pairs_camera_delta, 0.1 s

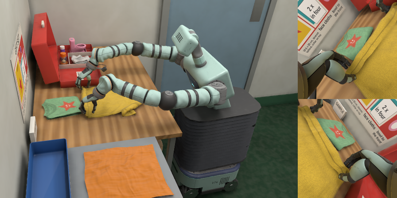R -368 -69 1632, -8 83 55, -85 24 -48, 27, tips 13 19 105, 18 59 105, 4 59 105. L -302 61 1441, -8 84 54, 99 3 10, 28, tips 13 -19 104, 18 -60 105, 3 -60 105. Base. Camera 1671, 7 -84 -55

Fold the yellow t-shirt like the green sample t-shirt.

R: position x=+1 y=+0 z=+1 rotation rx=+0.0 ry=+0.0 rz=+0.0 grip=+9 thumb thumb_x=+0 thumb_y=-4 thumb_z=+0 index index_x=+0 index_y=+4 index_z=+0 middle middle_x=+0 middle_y=+4 middle_z=+0 | L: position x=+1 y=+0 z=+1 grip=+9 thumb thumb_x=+0 thumb_y=+4 thumb_z=+0 index index_x=+0 index_y=-4 index_z=+0 middle middle_x=+0 middle_y=-4 middle_z=+0 | base forward=+0 left=+0 turn_left=+0.0
